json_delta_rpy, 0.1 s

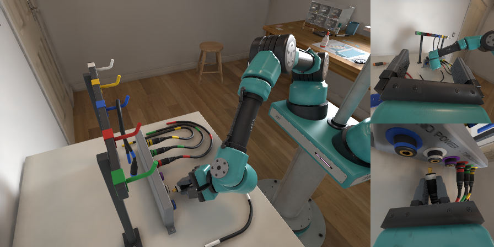R 730 96 52, 68 -47 -57, 17 -65 74, 20. L 348 406 339, 85 -46 28, -47 -88 0, 94. Camera 864 480 665, -25 -72 -65, -94 33 1

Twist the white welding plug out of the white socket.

{"right": {"position": {"x": -1.0, "y": -0.5, "z": -1.9}, "rotation": {"roll": 4.1, "pitch": 1.4, "yaw": 0.9}, "grip": 0.00}}
